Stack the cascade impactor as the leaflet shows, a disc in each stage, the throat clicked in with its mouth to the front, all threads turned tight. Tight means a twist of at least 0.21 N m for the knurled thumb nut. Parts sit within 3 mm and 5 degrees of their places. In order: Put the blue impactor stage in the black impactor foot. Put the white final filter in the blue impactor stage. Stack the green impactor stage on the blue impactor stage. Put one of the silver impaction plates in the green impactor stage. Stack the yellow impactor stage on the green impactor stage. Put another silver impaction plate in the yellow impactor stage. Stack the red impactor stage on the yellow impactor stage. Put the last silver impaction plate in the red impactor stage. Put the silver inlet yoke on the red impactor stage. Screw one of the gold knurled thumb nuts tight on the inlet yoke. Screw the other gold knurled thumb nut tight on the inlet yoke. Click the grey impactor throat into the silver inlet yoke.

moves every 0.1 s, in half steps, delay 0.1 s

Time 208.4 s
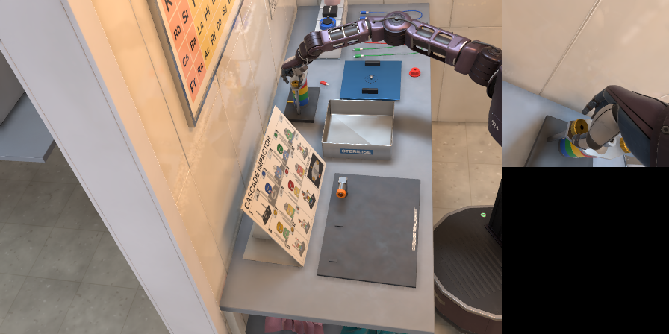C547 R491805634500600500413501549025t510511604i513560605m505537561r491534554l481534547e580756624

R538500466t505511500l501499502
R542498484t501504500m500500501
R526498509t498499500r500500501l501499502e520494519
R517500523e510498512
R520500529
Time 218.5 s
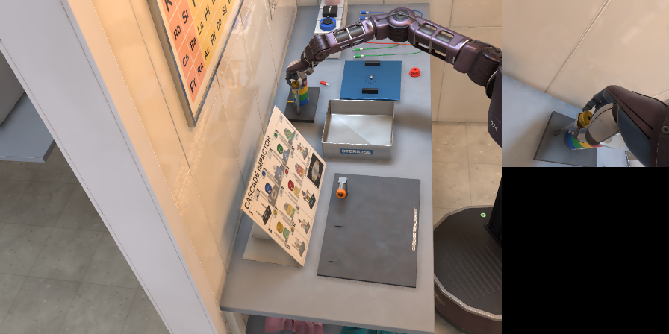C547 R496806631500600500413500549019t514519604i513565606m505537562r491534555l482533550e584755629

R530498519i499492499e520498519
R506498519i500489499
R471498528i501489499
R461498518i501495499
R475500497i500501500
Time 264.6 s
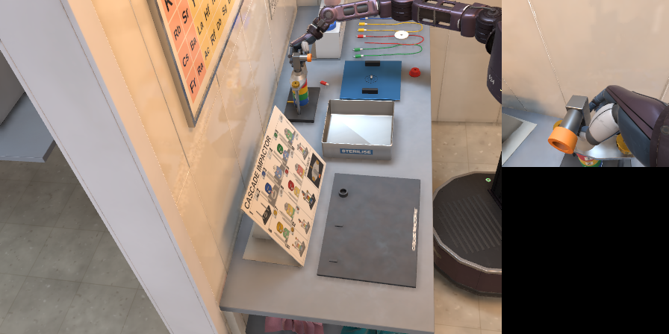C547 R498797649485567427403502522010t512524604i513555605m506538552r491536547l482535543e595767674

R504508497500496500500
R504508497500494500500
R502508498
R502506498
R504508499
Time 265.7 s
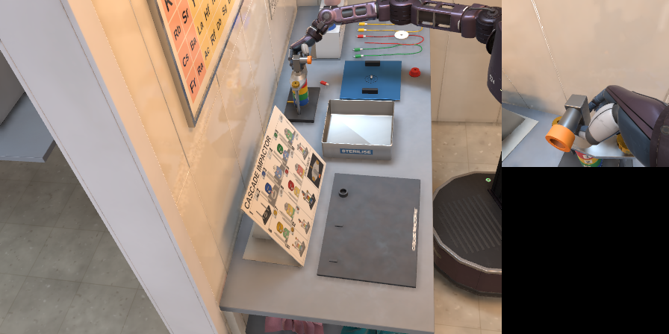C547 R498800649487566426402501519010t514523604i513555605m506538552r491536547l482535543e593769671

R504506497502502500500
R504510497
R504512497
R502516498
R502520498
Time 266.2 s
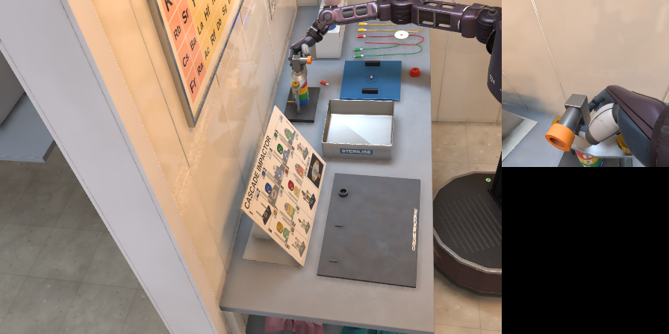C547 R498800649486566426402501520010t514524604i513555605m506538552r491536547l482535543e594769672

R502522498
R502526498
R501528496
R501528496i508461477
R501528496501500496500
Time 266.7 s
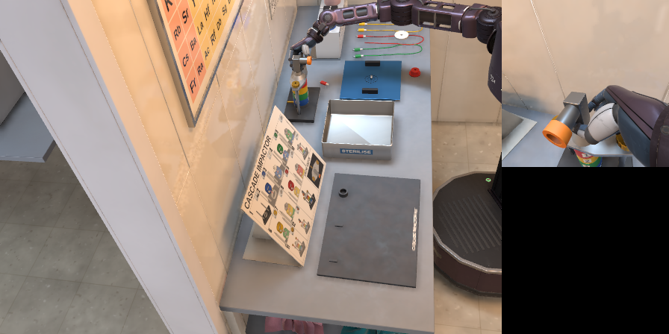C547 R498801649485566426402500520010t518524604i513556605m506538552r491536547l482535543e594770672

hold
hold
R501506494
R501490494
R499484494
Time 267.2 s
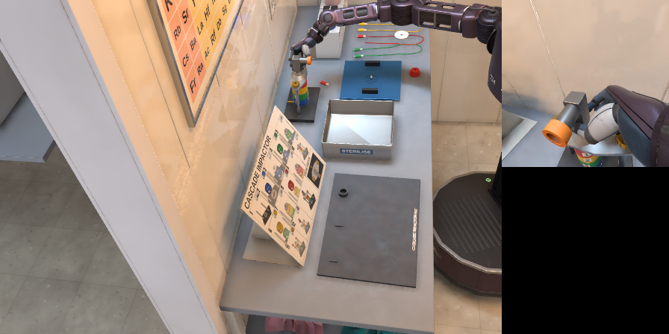C547 R498801649486566426402501520010t517525603i513556605m506538552r491536547l482535543e594771672

R501484496
hold
R502486498
Rt504537480
hold
hold
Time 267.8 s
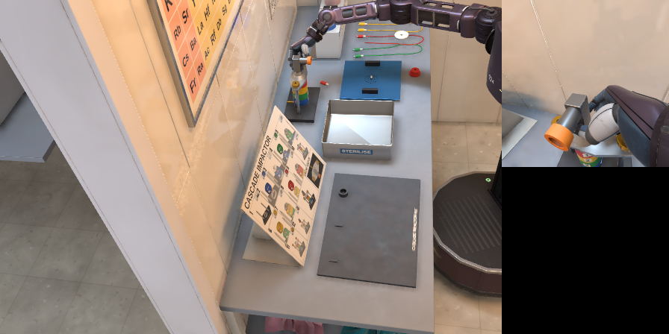C547 R498800649487567427402502520010t515524604i512556605m506538552r491536547l482535543e594769672

R504496497500500500500
hold
hold
hold
R504496497t505537480
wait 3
R502492498500502500500t504527488i506471487
R502488498500502502500t501509498i501491498
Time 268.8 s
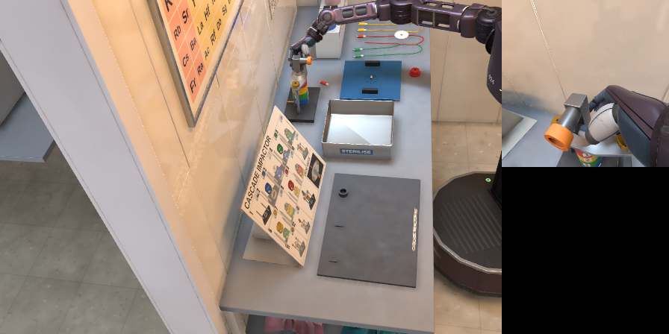C547 R498800649487567427402502520010t515524604i512556605m506538552r491536547l482535543e594769672

R501486496498504502500t500499500i500502500
R503488495t500497500i500504500
R504494497500504500500t501495499i500506500
R504498501t500489500i500511500m500499504r500498502l501498502
R506496509t499490500i500507500m500499505r500498505l500498504
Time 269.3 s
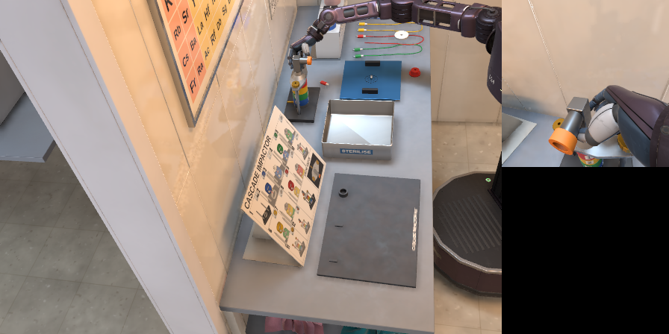C547 R498799649484566427403502523017t514519604i512561605m506538553r491536547l482535543e595769673

R507490517t498495501i500503500r500499504l500499503
R512482532500502500500m499500505r500500503l500500505
R516476544502504500500m499500505r500500502
R520468553504514499500t500501500
R521464557508524499500r500500502
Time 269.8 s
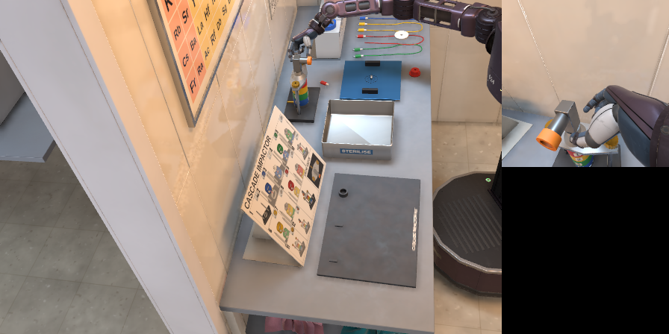C547 R500795657482567428403502525026t513512605i512566605m505537561r492534552l482533549e597767676

R521462555510530498500m500500501l500500501
R520462553510532498500r500500502
R519464549508530499500
R516470542508526499500
R512476532506520499500r500500501
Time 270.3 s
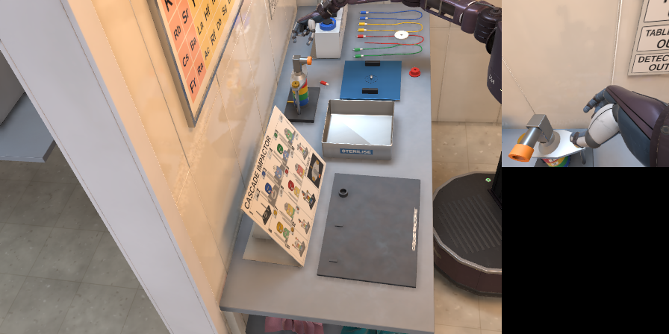C547 R504786671466572440413501549026t513513605i512566605m505537562r492534555l482533550e606761684

R510482522504516499500
R506490511
hold
hold
R502498498
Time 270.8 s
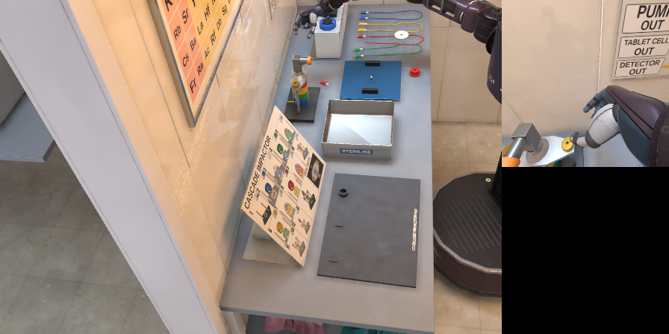C547 R505784676461574445418500557026t513513605i512566605m505537562r492534556l482533550e609759687

hold
hold
hold
hold
hold
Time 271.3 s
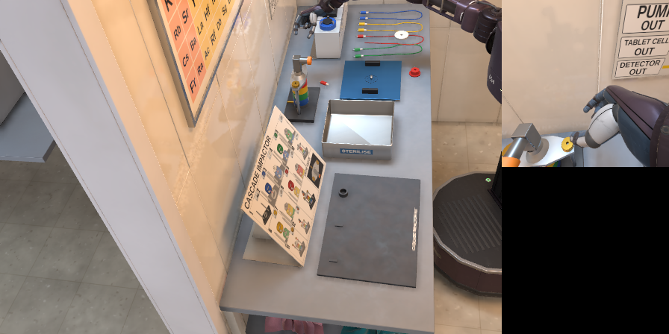C547 R505784676461574445418500557026t513513605i512566605m505537562r492534556l482533550e609759687

done
